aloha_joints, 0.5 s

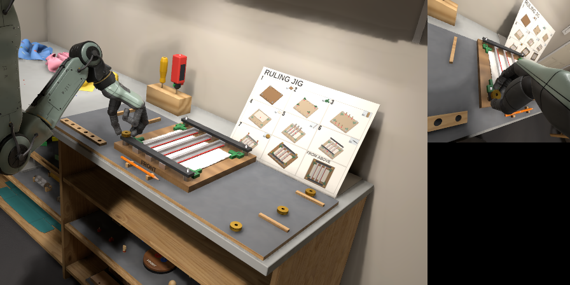R joints -15 -7 134 -27 -101 38, 461 24 842, -2 1 -100, 83 -56 -2, 25, tips 19 34 148, 31 78 150, 8 78 150, -13 52 68. Torso joints 591. Base. Camera -349 -937 1406, 72 55 -42, 64 -75 12
[-0.270, -0.122, 2.345, -0.476, -1.763, 0.663, 0.22, 0.019, 0.034, 0.148, 0.031, 0.078, 0.150, 0.008, 0.078, 0.150, -0.013, 0.052, 0.068, 0.591, 0.000, 0.000, 0.000]

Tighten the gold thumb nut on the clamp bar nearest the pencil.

[0.032, -0.167, 2.390, 0.077, -1.599, -0.099, 0.26, 0.019, 0.031, 0.148, 0.031, 0.081, 0.150, 0.008, 0.080, 0.150, -0.013, 0.049, 0.076, 0.591, 0.000, 0.000, 0.000]
